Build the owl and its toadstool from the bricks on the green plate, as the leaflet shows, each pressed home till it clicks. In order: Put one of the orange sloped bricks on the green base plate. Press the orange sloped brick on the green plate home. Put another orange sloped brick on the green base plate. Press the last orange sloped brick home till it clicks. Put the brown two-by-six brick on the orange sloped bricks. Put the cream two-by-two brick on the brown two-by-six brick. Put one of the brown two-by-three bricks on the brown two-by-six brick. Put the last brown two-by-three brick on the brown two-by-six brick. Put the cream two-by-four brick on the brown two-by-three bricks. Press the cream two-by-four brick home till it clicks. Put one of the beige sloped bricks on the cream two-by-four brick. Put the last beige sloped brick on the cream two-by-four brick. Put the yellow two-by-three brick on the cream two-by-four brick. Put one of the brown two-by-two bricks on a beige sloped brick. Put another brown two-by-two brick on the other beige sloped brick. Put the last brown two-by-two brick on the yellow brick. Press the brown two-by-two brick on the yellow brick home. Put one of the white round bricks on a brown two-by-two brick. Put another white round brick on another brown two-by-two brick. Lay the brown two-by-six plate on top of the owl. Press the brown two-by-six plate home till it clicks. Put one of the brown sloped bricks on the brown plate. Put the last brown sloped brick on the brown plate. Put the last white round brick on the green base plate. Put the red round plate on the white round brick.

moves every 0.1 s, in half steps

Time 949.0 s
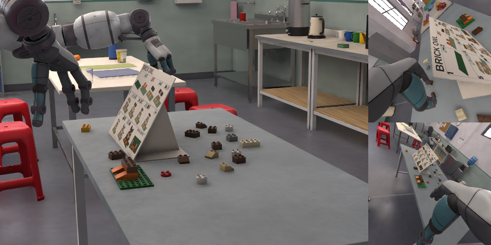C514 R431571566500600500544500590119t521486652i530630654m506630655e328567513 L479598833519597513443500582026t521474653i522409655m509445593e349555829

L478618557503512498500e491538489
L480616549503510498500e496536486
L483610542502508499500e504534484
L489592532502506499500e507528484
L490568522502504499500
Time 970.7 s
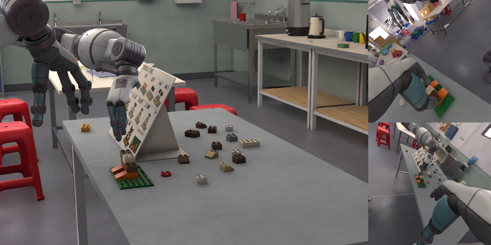C514 R431571567500600500544500590119t521486652i530630654m506630655e328566513 L450611691504600500515500599027t521475653i522410655m509445593e385555802

L506486499500572504500e553490441
L507484496503572505500e557482434
L509482495506570506500e560476428
L510482494506570506500e559474423
L512480493506570506500e557472420
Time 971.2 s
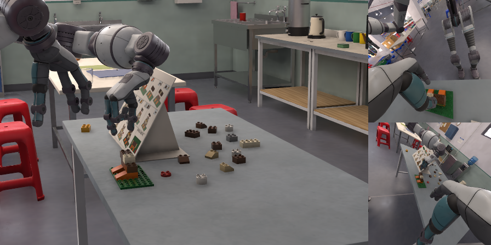C514 R431571567500600500544500590119t521486652i530630654m506630655e328566513 L451608690501600499567500574027t521475653i522410655m509445593e398551786

L514476492508572505500e555466416
L516474491509572504500e555444416
L517472490511570503500e555410419
L519468489511570503500e551384417
L521464488512570500500e544376414
